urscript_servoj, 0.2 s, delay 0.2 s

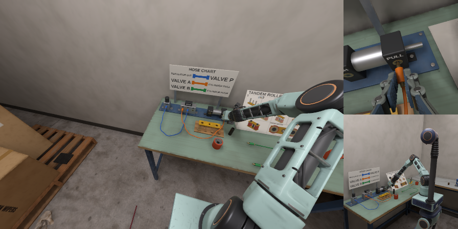R joints 35 54 31 101 -141 14 -66, 701 -94 66, 66 1 -75, 1 -100 0, 14. Torso joints 427. Base. Head 14 45. Camera -1 155 716, 69 17 -70, 25 -97 0
servoj([0.6053, 0.9404, 0.5425, 1.7711, -2.4550, 0.2416, -1.1539])
rq_move(229)
set_torso([0.427])
set_base([0.000, 0.000, 0.0000])
set_head([0.2480, 0.7804])

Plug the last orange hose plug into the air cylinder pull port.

servoj([0.5474, 0.9499, 0.4907, 1.7062, -2.4094, 0.2045, -1.1690])
rq_move(254)
set_base([0.000, 0.000, -0.0002])
set_head([0.2463, 0.7806])
